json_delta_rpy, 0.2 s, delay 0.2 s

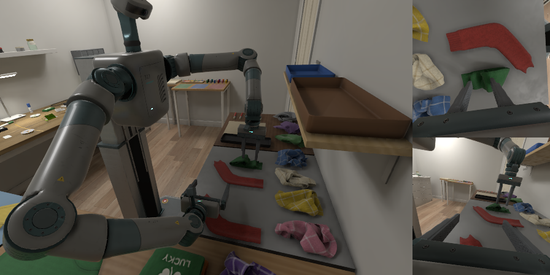R 409 -172 832, 0 98 -21, 100 0 0, 127. L 541 100 817, -2 0 -100, -100 7 2, 53. Camera 591 -769 1377, -27 85 -46, 96 28 -5

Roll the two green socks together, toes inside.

{"left": {"position": {"x": -3.5, "y": 0.1, "z": 8.3}, "rotation": {"roll": 0.0, "pitch": -1.3, "yaw": 0.0}, "grip": 0.43}}
